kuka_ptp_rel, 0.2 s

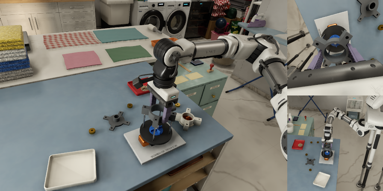R joints 35 101 -80 123 -75 92 -4, 585 183 151, -1 0 -100, 100 5 -1, 69. Torso joints 678. Base. Camera 189 476 582, 70 -40 -60, -45 -89 7

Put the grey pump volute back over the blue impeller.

PTP_REL {A1 -0.06, A2 -1.25, A3 -2.41, A4 0.79, A5 -2.35, A6 -1.43, A7 0.32}
GRIP(59.1)
